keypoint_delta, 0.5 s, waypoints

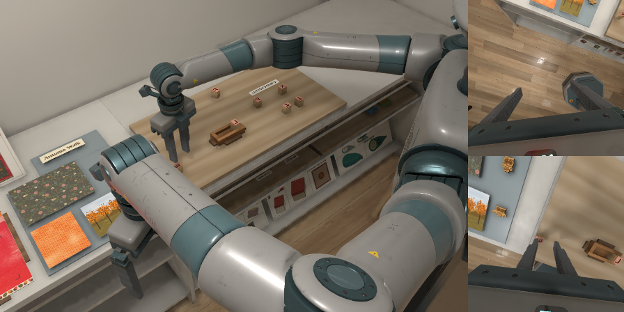R -166 907 873, 2 100 0, 62 -1 79, 40. L -147 707 409, 0 100 0, 43 0 90, 128. Camera 996, -1 73 69, 100 1 0

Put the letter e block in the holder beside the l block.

R489516488492499504502500495 L500500501501499499501499499
